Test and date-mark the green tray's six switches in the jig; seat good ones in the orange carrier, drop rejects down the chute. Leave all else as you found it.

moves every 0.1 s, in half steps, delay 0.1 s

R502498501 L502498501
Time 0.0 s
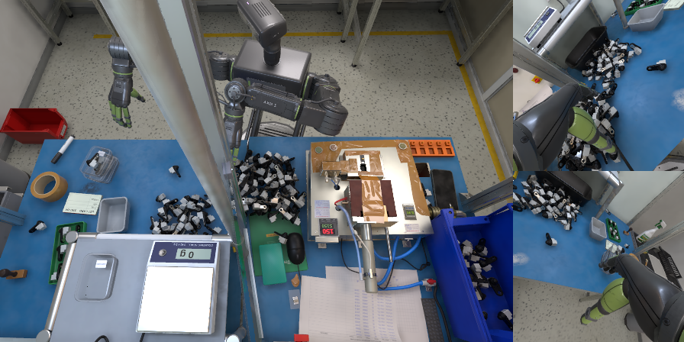C566 R385716407501600501469501405096t515488623i521606624m504606625r487607622l472604602e379721482 L471722371500600500531499595096t515512623i521394624m504394625r487393622l472396602e553686377

R502494501 L502496501
R504486502e499490502 L502488501e497490501
R504476500e501478503 L504476502e498478499
R504466500e501468503 L504466502e500466500
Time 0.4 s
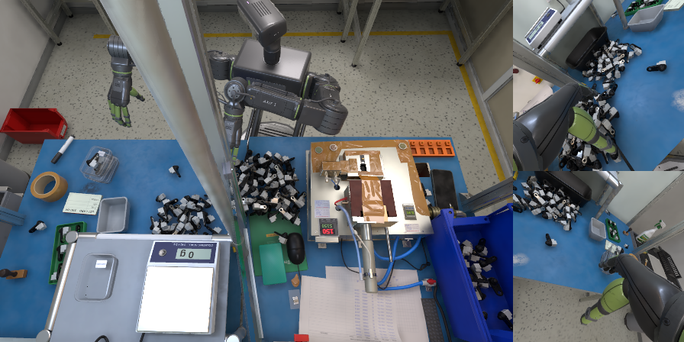C566 R385714407501600501469501405096t515488623i521606624m504606625r487607622l472604602e379719482 L471720371501600501531499595096t515512623i521394624m504394625r487393622l472396602e553684377

R502458501e500462500 L504460500e499460502
R502450501e500458496 L503450499e496458503
R502450501e500458496 L502450501e496458503
R502454501e500460500 L501456503e497458501
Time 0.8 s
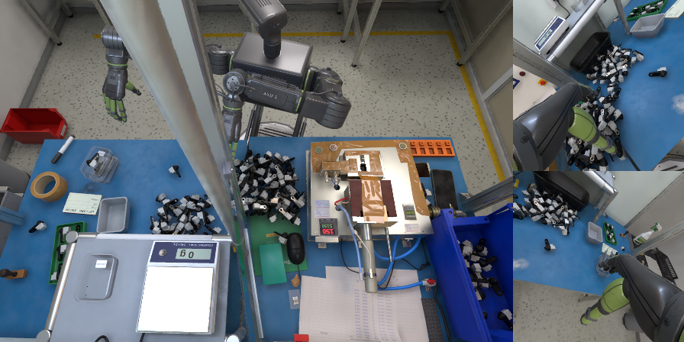C566 R385705407501600501469501405096t515488623i521606624m504606625r487607622l472604602e379712481 L471711371500600501531499595096t515512623i521394624m504394625r487393622l472396602e553677377

R504456502e499460502 L504456502e497458501
R504456502e499460502 L504456502e497458501
R504458502e501460503 L504460500e498460499
R502458501e501460503 L503460499e498460499
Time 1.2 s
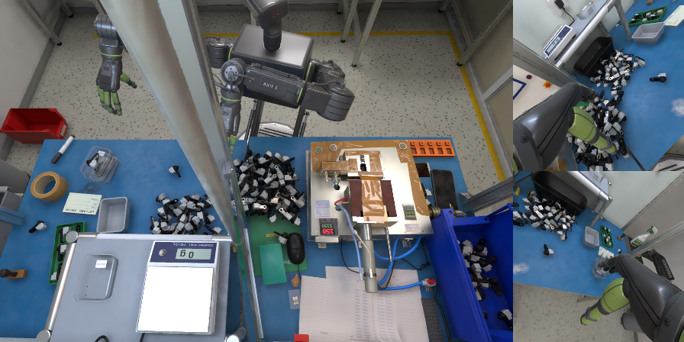C566 R385696407501600501469501405096t515488623i521606624m504606625r487607622l472604602e379703481 L471702371501600501531499595096t515512623i521394624m504394625r487393622l472396602e553668378

R502456501e499460502 L502456501e497458501
R502454501e500460500 L503454504e497458501
R504458502e499460502 L504458502e497460501
R504458502e499462502 L504460502e497460501
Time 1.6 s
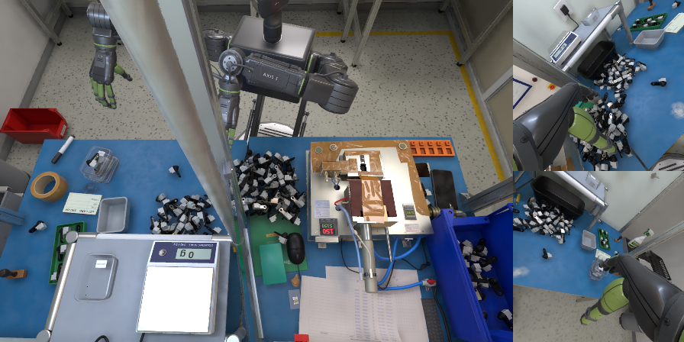C566 R385687407501600501469501405096t515488623i521606624m504606625r487607622l472604602e379694481 L471693371501600501531499595096t515512623i521394624m504394625r487393622l472396602e553659377

R504460502e500462504 L504460502e498460499
R504456502e499460502 L504456502e497458501
R504456502e499460502 L502456501e497458501
R504456502e499460502 L502458501e497458501
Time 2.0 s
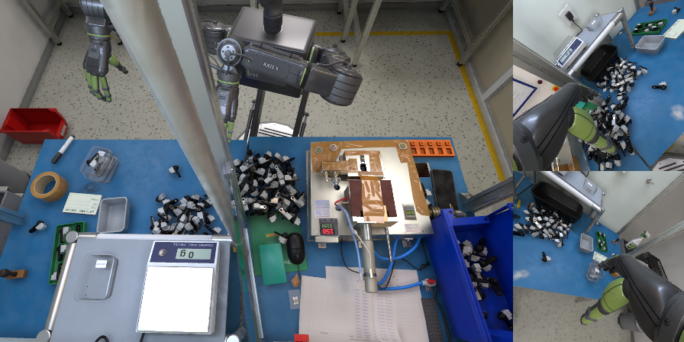C566 R385677407501600501469501405096t515488623i521606624m504606625r487607622l472604602e379683481 L471683371501600501531499595096t515512623i521394624m504394625r487393622l472396602e553648378

R504458502e500460504 L504460502e498460499
R504456502e499460502 L504458502e498460499
R504456502e499460502 L504456502e497460501
R502460501e500462504 L504460502e497460501
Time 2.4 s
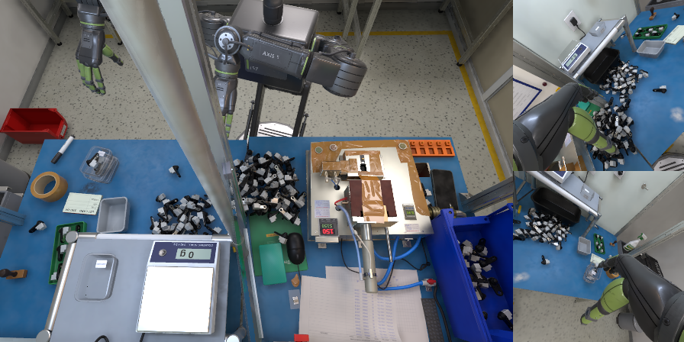C566 R385668407501600501469501405096t515488623i521606624m504606625r487607622l472604602e379673481 L471674371501600501531499595096t515512623i521394624m504394625r487393622l472396602e553639377

R502470501e500468509 L504472502e499464497
R504484502e498480508 L504484502e497478496
hold
hold
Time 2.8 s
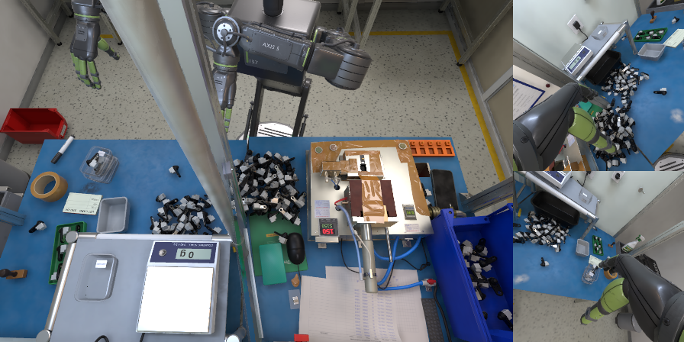C566 R385664407501600501469501405096t515488623i521606624m504606625r487607622l472604602e379669482 L471670370501600501531499595096t515512623i521394624m504394625r487393622l472396602e553634377

hold
hold
R504494502
hold
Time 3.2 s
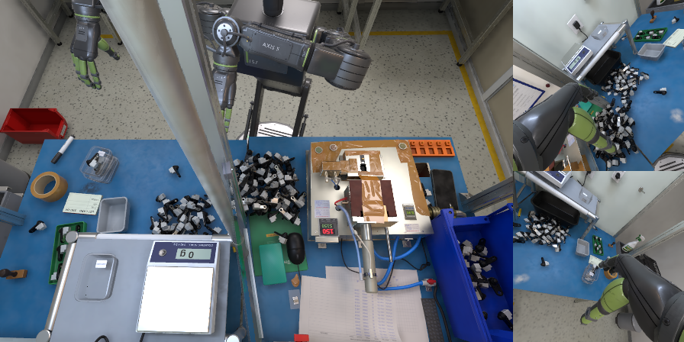C566 R385664407501600501469501405096t515488623i521606624m504606625r487607622l472604602e379669482 L471670371501600501531499595096t515512623i521394624m504394625r487393622l472396602e553634377

Ri499500500m500490500r500497501
Ri497500500m500466493r500476499l501488505
Ri495500500m501445471r501442481l505457504
Ri495500500m502450457r502439455l507437481
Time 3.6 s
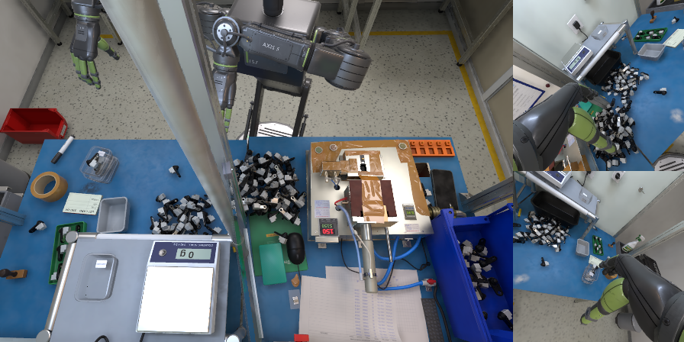C566 R385664407501600501469501405091t515488623i519606624m504584622r487592622l473598606e379669482 L471670371501600501531499595096t515512623i521394624m504394625r487393622l472396602e553634377

Rm502472461r502461450l505449457
Rm501491479r502488466l503476457
Rm501498492
Rm500499494l500501491
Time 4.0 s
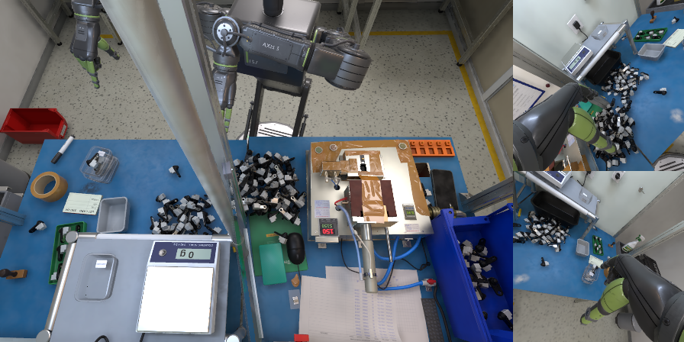C566 R385664407501600501469501405071t515488623i515605624m506544579r490540571l478538566e379669482 L471670371501600501531499595096t515512623i521394624m504394625r487393622l472396602e553634377

Rr500500498
Rm500500497r500501496l500501497 Li499500500m500504500
Li498500500m500524497r500516501l500505502
Rr500500498 Li496500500m501551480r500544493l502529507
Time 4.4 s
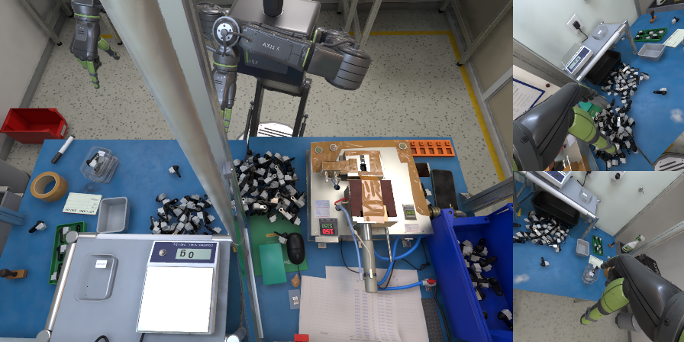C566 R385664407501600501469501405071t515488623i515605624m506543574r490540568l478539560e379669482 L471670371501600501531499595096t515512623i521394624m504396625r487393622l472396602e553634377

Rr500500499 Li495500500m502555456r502563465l506558492
Lm502536456r503549448l507559464
Lm501513472r502521456l505535455
Lr501504479l501508465
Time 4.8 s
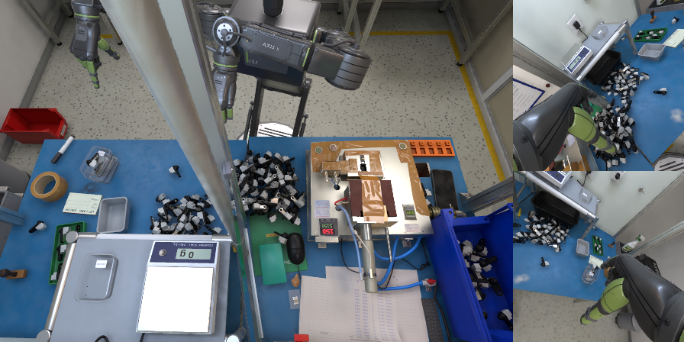C566 R385664407501600501469501405071t515488623i515605624m506543574r490540566l478539560e379669482 L471670371501600501531499595072t515512623i516396624m506455582r490460581l479460584e553634377

Lm500501495r500500496l500500488
Lr500500498l501500498
R504498502 Lr500500496l501500497
R506498501499500497500 Lr500500498l501500498
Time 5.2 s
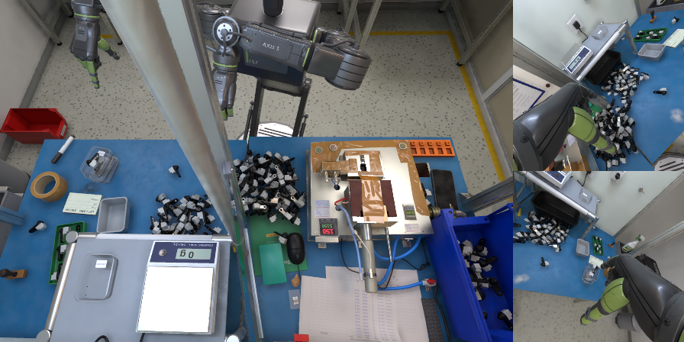C566 R385664407501600501469501405071t515488623i515605624m506543574r490540566l478539560e379669482 L471670371501600501531499595071t515512623i515396624m506456575r490460570l479462563e553634377

R511500496496498494500 Lr500500498l500500498
R517502493494498490500 Lr500500499l500500499
R525504490492498485500
R530506488491498478500
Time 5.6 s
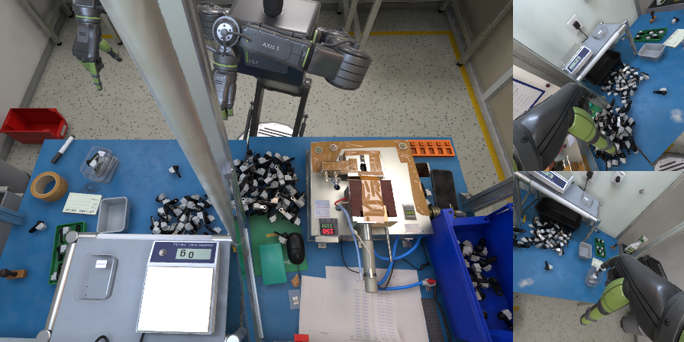C566 R388665405509600497470499405071t515488623i515605624m506543574r490540566l478539560e379670483 L471670371501600501531499595071t515512623i515396624m506456575r490460567l479461560e553634377

R536506486490496471500
R544502483486496464500
R550498484484500459500
R554492486486502451500
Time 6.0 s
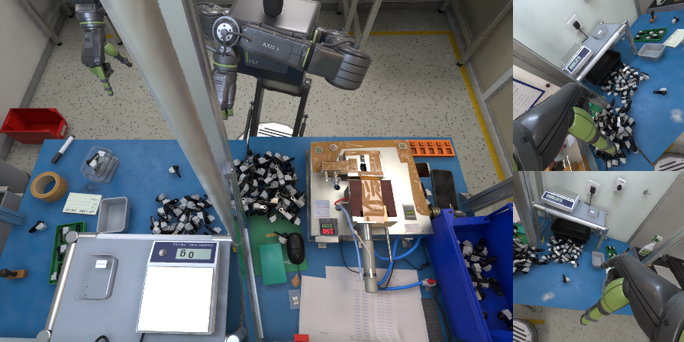C566 R398666401534593488471498404071t515488623i515605624m506543574r490540566l478539560e379672487 L471670371501600501531499595071t515512623i515396624m506456575r490460566l479461560e553634377

R555486487485502444500
R554478486485504435500
R550466489488506429500
R542456491488510423500
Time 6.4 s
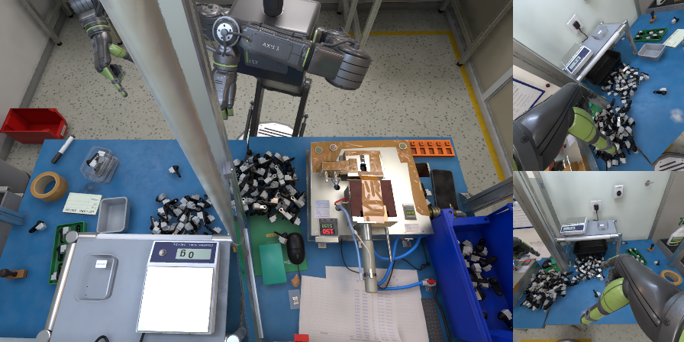C566 R409662398567571478468501405071t515488623i515605624m506543574r490540566l478539560e380674491 L471670371501600501531499595071t515512623i515396624m506456575r490460566l479461560e553634377

R529446492490514415500
R512436493494516408500
R498432490495516404500
R486432484498516399500
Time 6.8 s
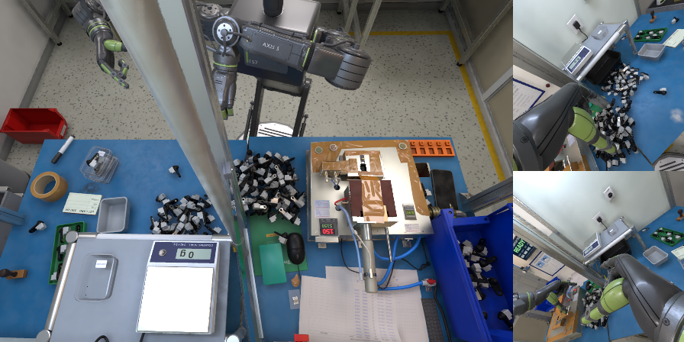C566 R414647395593514466464518409071t515488623i515605624m506543574r490540566l478539560e382676499 L471670371501600501531499595071t515512623i515396624m506456575r490460566l479461560e553634377

R477438478501514398500
R475454468503510402500
R475472455510508402500
R477494442517508406500
